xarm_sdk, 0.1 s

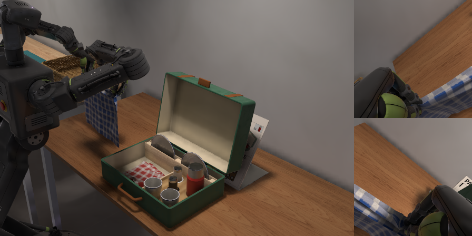R 398 -87 281, -11 0 -99, 99 0 -11, 0, tips 12 38 125, 21 48 125, 4 50 125, -13 47 121, -28 49 109. L 398 146 283, -10 0 -99, -99 -1 10, 0, tips 14 -40 125, 22 -51 126, 4 -50 125, -13 -47 122, -27 -49 109. Base. Camera -541 -1508 1021, 60 65 -46, 74 -67 1
right.set_servo_cartesian([398.5, -86.6, 280.7, -173.6, -0.1, 89.9])
right.set_gripper_position(0)
right.move_thumb(12.4, 37.7, 125.3)
right.move_index(21.1, 47.7, 124.7)
right.move_middle(4.1, 49.9, 124.6)
right.move_ring(-12.8, 46.8, 121.3)
right.move_little(-27.9, 49.3, 109.3)
left.set_servo_cartesian([397.7, 145.5, 283.1, 174.2, 0.3, -89.7])
left.set_gripper_position(0)
left.move_thumb(14.4, -40.1, 125.1)
left.move_index(22.2, -51.0, 125.9)
left.move_middle(3.7, -50.1, 125.2)
left.move_ring(-12.8, -47.2, 121.7)
left.move_little(-27.2, -49.3, 109.4)
base.move(0.0, 0.0, 0.0)

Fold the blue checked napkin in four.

right.move_thumb(16.6, 60.1, 117.0)
right.move_index(20.3, 38.2, 120.8)
right.move_middle(4.7, 46.7, 123.2)
right.move_ring(-12.7, 47.5, 122.1)
left.set_servo_cartesian([397.7, 145.8, 283.2, 174.2, 0.3, -89.7])
left.set_gripper_position(1)
left.move_thumb(16.9, -60.4, 117.4)
left.move_index(20.3, -38.6, 121.0)
left.move_middle(4.4, -45.0, 122.7)
left.move_ring(-12.8, -47.7, 121.7)
left.move_little(-27.1, -49.2, 109.4)
base.move(0.0, -0.2, 0.0)
